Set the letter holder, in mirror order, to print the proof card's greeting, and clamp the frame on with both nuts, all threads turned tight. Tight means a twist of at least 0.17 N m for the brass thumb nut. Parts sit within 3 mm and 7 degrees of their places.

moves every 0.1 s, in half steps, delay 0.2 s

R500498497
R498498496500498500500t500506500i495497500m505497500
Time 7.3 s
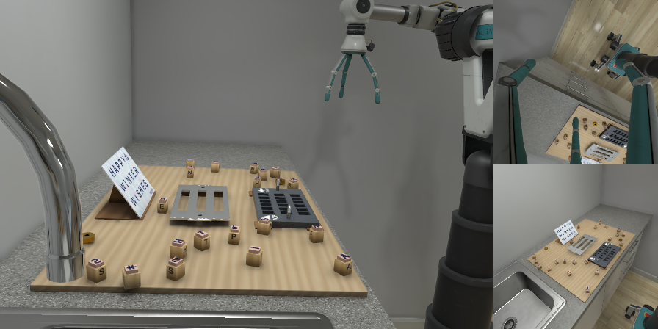C514 R586526612500600500504500400175t500404700i583548700m417548700e671457636

R497498493500496500500t500512500i490494500m510494500
R494500488500490500500t500512500i490494500m510494500
R487502483500486500500t500511500i491495500m509495500
R479504475500478500500t500511500i490495500m510495500
R473506468500470500500t500511500i491495500m509495500
R468508462500466500500t500511500i491495500m509495500
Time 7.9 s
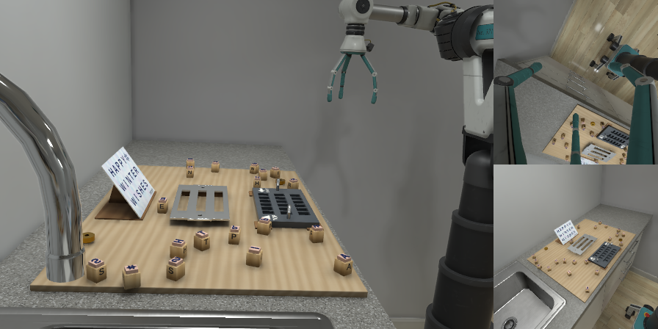C514 R585526611500600500508500400151t500419700i571541700m429541700e670458636

R467510461500462500500t500511500i491494500m509494500
R465510460500462500500t500511500i491494500m509494500
R465512460500460500500t500511500i490494500m510494500
R465514460500460500500t500511500i490495500m510495500
R466516458500460500500t500511500i490495500m510495500
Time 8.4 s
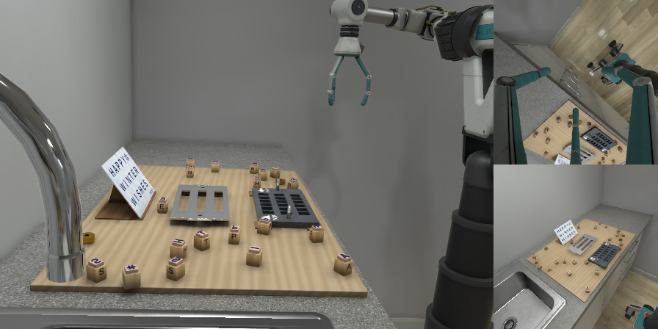C514 R578528605500600500531500405114t500438700i556532700m444532700e659461640

R466516458500462500500t500512500i490494500m510494500
R466518458502462501500t500512500i490494500m510494500
R466518458502462501500t500512500i490494500m510494500
R469520458499460502500t500512500i489494500m511494500
R469522458499460502500t500512500i489494500m511494500
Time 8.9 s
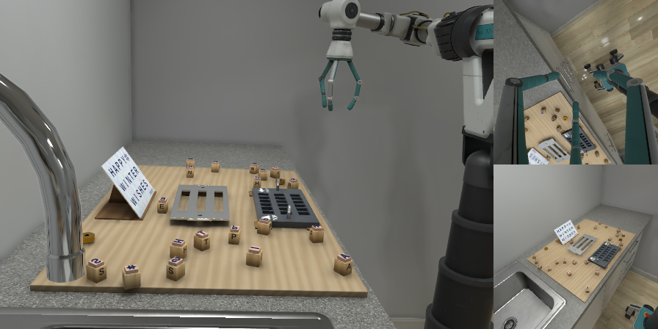C514 R570532596500600500559500419073t500459700i538522700m462522700e643467642

R470522456500460500500t500506500i489494500m511494500
R470522456500462500500t500506500i495497500m505497500
R470522456500462500500t500501500
R470524456500462500500t500511498i489494497m511494497
R471526454500460500500t500501500i498499500m502499500
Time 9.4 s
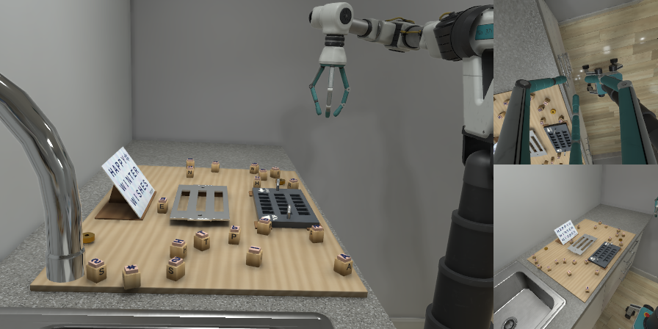C514 R563537587500600500579500439042t500473700i524514700m476514700e630474642

R471526454500460500500t500507498i492495498m508495498
R471526454500460500500t500496501i504502501m496502501
R473524456499462502500
R474526454499462502500
R474526454499462502500
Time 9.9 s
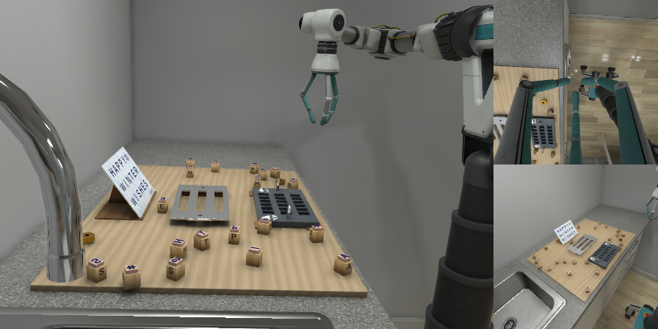C514 R557543580501600500592499461027t500480698i517510698m483510698e620479641

R474526454502460501500e455520487
R474526454502460501500
R477524454502460501500
R477524454500460500500
R478526452500462500500
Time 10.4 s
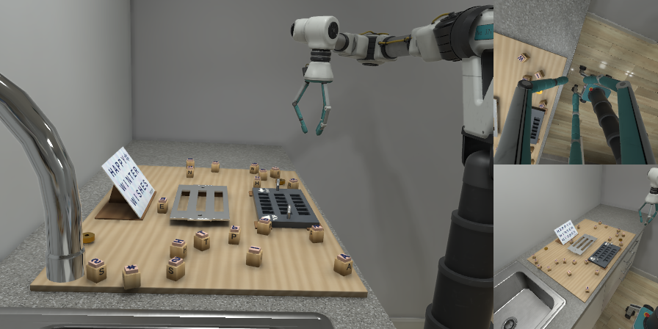C514 R551549571500600500599500489037t500475700i521512699m479512699e608485637

R478526452500462500500
R478526452499462502500
R478524452499460502500
R478524452499460502500
R479522450500460500500
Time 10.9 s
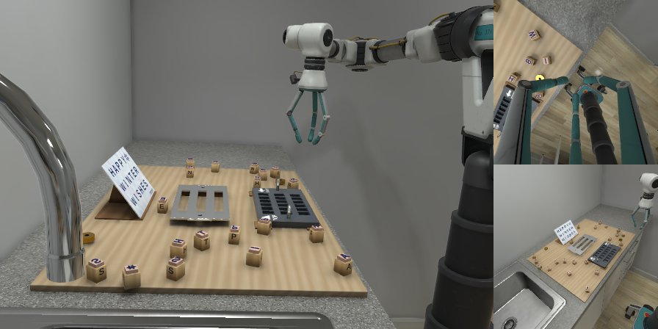C514 R546554561500600500599500517037t500475700i521512699m479512699e597490632

R479522450500462500500
R482520450500462500500
R481520451500462500500
R481518451502460501500
R482518450499460502500
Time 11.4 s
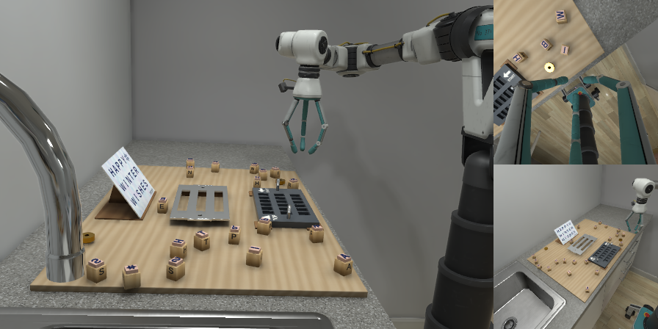C514 R541560551501600500589499546037t500475700i521512699m479512699e586496624

R482516450499460502500
R482516450499460502500
R482514450500462500500
R482512450500462500500
R484510451500462500500
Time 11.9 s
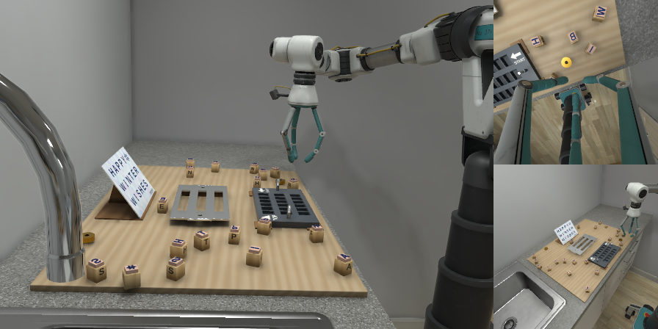C514 R537564542500600500574500567037t500475700i521512699m479512699e580499619

R484510451502462501500
R486508455500464503500
R488506462499470502500
R492502470499478502500
R495502479500484500500
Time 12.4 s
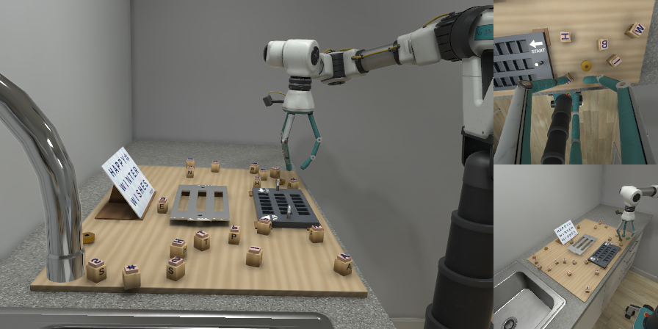C514 R533567531500600500551500586037t500475700i521512699m479512699e571502609

R498500486
hold
hold
hold
hold
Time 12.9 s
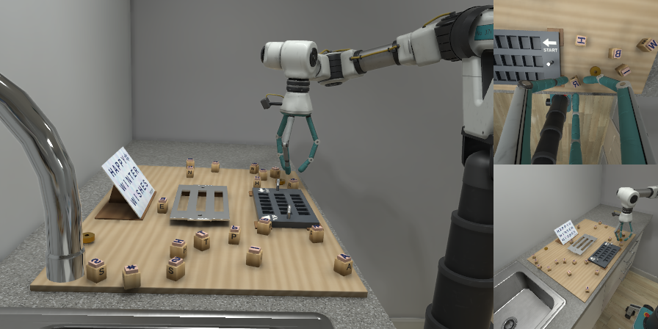C514 R532567528500600500543500590037t500475700i521512699m479512699e569502607

hold
R504496498
R505496496
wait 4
R506506499500498500500
R507516500500496500500
R510528503
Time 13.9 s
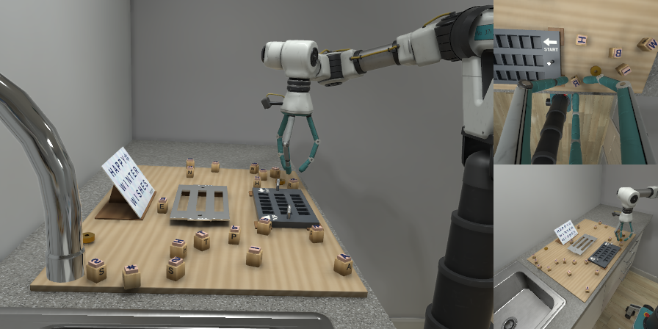C514 R532567528500600500543500590037t500475700i521512699m479512699e569502607

R509534501500496500500
R507536500
R504534498t500504500i498499500m502499500
R503526500t500506500i493496500m507496500
R501518498t500506500i492495500m504498500
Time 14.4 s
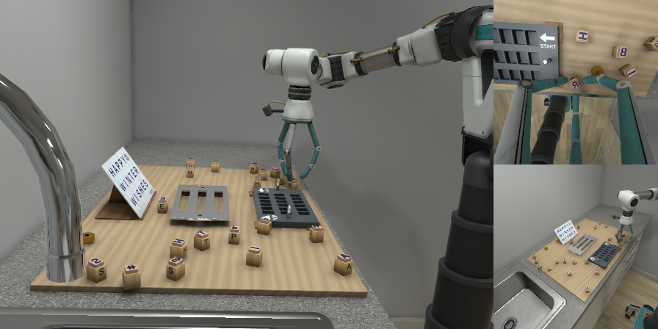C514 R533573528500600500541500591037t500475700i521512699m479512699e571504608

Rt500506500i496498500m504498500
Rt500502500m501498500
Rt500505498i496497498m507494498
Rt500508496i490494496m513491495
Rt500511496i488493495m515490494
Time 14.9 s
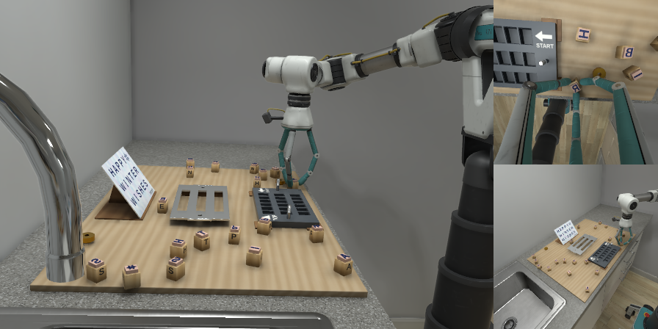C514 R533577528500600500540500591024t500482700i514509699m483511700e571506608

Ri491495497
Rt500508498i493497498m510490496
Rt500506499i495499499m508491497
hold
Rt500507498
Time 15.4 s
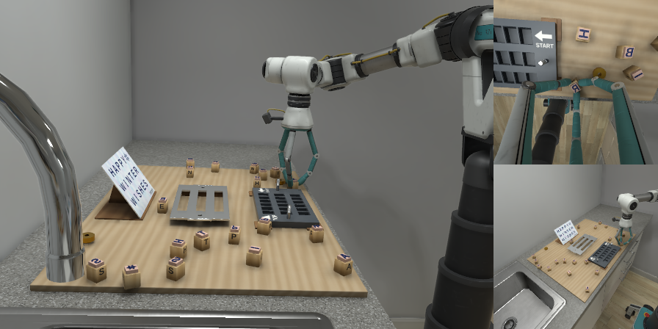C514 R533577528500600500540500591020t500483699i512506698m485511699e571506608

hold
hold
R502492497
R502484497
R502472497
R502462494500502500500m508490496
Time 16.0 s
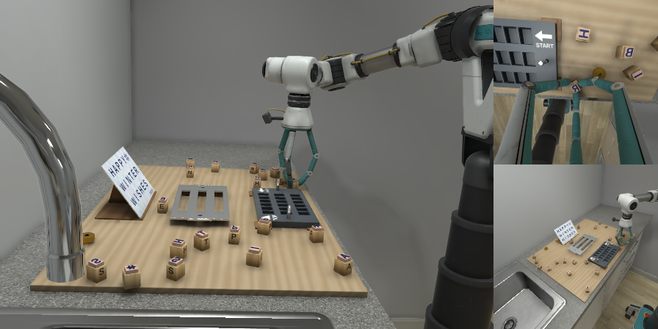C514 R533576528500600500540500591020t500483699i511507698m484511699e571506608

R500456480500506500500
R495454462500510500500
R491458437500518500500
R488464415500524500500
R484476392502532501500i495498498m510490496
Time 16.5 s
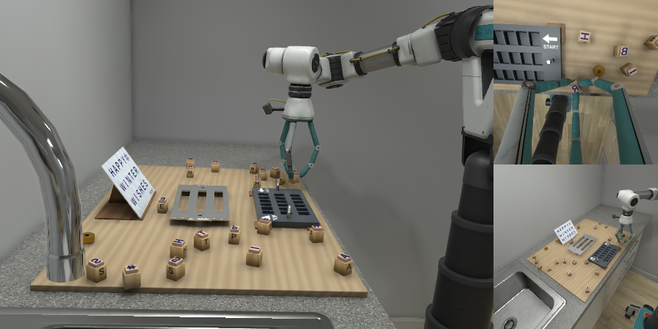C514 R533570526500600500543500590020t500482699i511507698m483510699e569504606

R482488375502538501500t500508498m511490496
R480494364502540501500i494498498
R478496360499542502500
R479498362499540502500
R482498368499540502500t500509497m512489495
